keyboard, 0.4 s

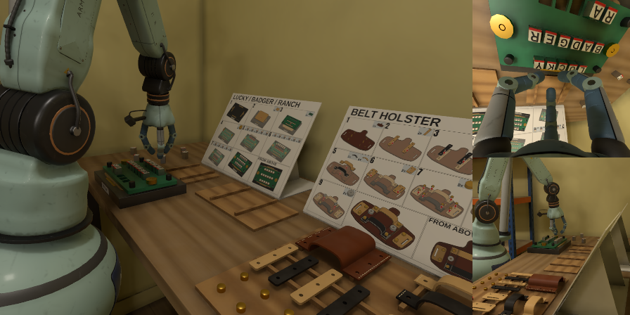R -224 227 854, -8 98 20, -33 -21 92, 26, tips 0 -21 146, 18 10 147, -18 10 146. Base. Camera 337, 1 27 96, 100 -3 0

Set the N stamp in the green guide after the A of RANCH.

B 2 3 -1.9
